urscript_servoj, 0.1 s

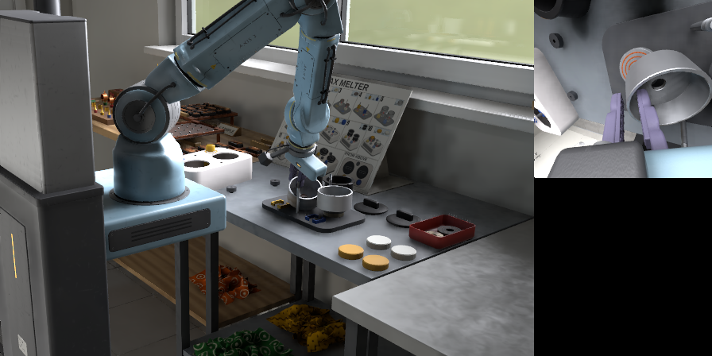R joints 45 47 37 134 -19 3 -3, 446 -21 79, 18 39 -90, 7 -92 -38, 16. Torso joints 510. Base. Camera -598 -1191 556, 61 74 -29, 78 -63 2
servoj([0.7902, 0.8150, 0.6517, 2.3365, -0.3353, 0.0577, -0.0469])
rq_move(198)
set_torso([0.510])
set_base([0.000, 0.000, 0.0000])

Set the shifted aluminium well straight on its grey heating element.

servoj([0.7869, 0.8212, 0.6433, 2.3344, -0.3368, 0.0518, -0.0478])
